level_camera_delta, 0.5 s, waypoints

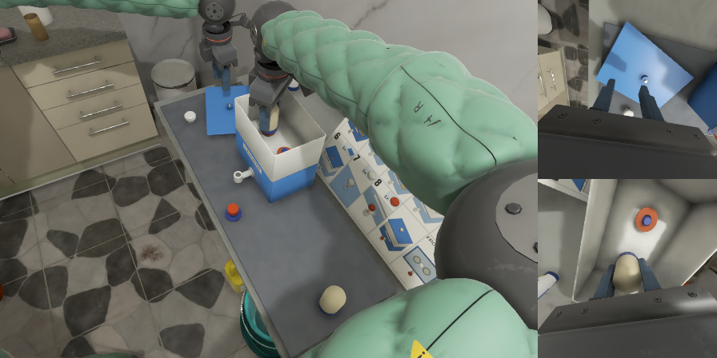R 29 519 520, 0 100 0, -43 0 -90, 39. L -95 578 715, 0 100 0, 48 0 -88, 42. Camera 664, 4 82 57, 100 -5 0

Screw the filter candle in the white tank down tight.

R500500500500481500511 L500500500
